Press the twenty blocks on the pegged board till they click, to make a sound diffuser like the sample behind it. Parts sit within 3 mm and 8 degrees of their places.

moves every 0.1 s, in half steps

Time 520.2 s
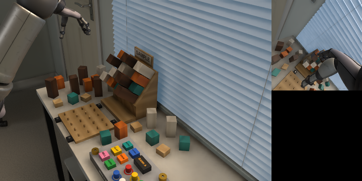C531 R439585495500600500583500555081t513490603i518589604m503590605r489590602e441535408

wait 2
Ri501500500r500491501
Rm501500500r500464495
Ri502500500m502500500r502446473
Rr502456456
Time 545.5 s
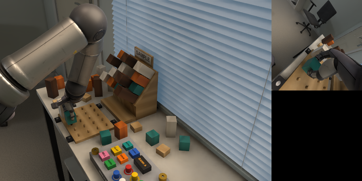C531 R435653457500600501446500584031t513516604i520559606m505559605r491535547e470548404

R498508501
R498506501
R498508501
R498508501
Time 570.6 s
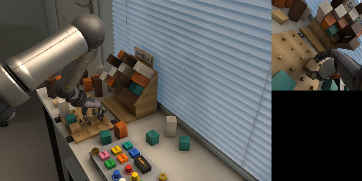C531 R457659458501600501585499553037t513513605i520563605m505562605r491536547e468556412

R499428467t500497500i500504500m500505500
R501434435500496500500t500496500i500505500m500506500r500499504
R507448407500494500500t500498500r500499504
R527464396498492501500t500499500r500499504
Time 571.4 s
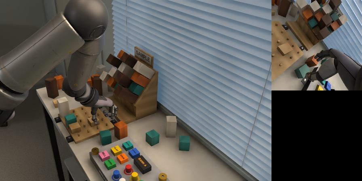C531 R473643438500600500580500560049t513508605i520570605m505570605r491534555e473539385

R592502529499494498500
R568516525499496498500
R544526516
R520526509500498500500
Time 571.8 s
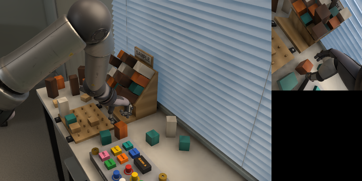C531 R485647441500600500578500562049t513508605i520570605m505570605r491534555e475541384

R508520504
R501512502
hold
R497502500
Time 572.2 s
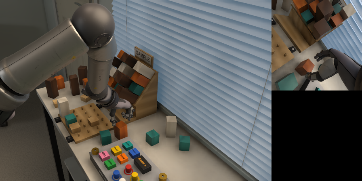C531 R485649442500600500578500563049t513508605i520570605m505570605r491534555e476543385

hold
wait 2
R497512503
R495526504
R495534504
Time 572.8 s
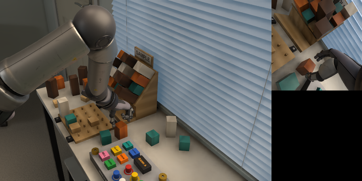C531 R485651442500600500578500563049t513508605i520570605m505570605r491534555e477545386

R497534503t500504500i500496500m500496500
R497526503t500505500i500495500m500495500
R498518501i500495500m500495500
Rt500504500i500495500m500495500
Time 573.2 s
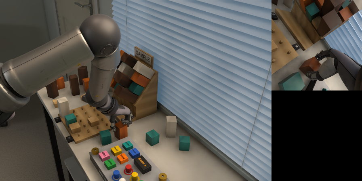C531 R485656442500600500578500563041t513512605i520566605m505566605r491534555e479550387

Rt500504500i500495500m500495500
Rt500504500i500495500m500495500
Rt500504500i500495500m500495500
Rt499500500i500499500m500499500
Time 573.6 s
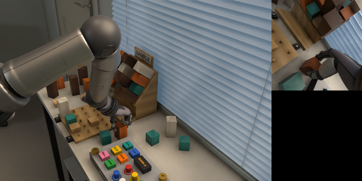C531 R485657442500600500578500563034t513515605i520561606m505561606r491534555e479550387

R498496501t500506499i500498499m500498499
R498482501t501513498i499495499m500495498r500500497
R496460501t501517496i499493498m500493497e489470486
R490432503
